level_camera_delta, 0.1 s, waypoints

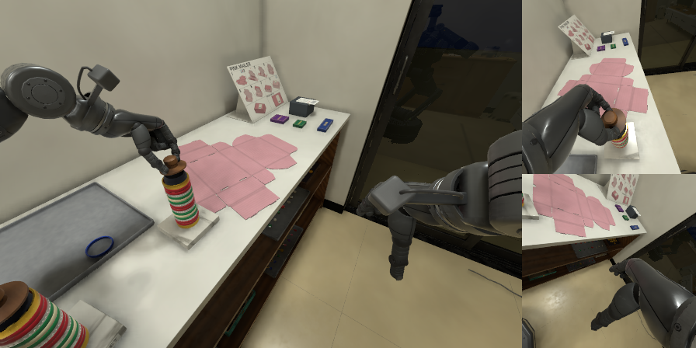R 193 290 216, 0 100 0, 0 0 100, 96, tips 15 -12 123, 21 106 124, 4 106 125, -13 107 122, -28 104 102. L -198 257 392, 41 91 -10, -23 0 -97, 20, tips 14 -19 125, 16 -62 125, 7 -45 62, -10 -43 56, -22 -42 51. Base. Camera 1267, 0 60 80, 100 0 0

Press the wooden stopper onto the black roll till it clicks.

R500499499500500500500 L500497498500500500484t502476494i503518494m500501501r500500500l501502502 B500500500
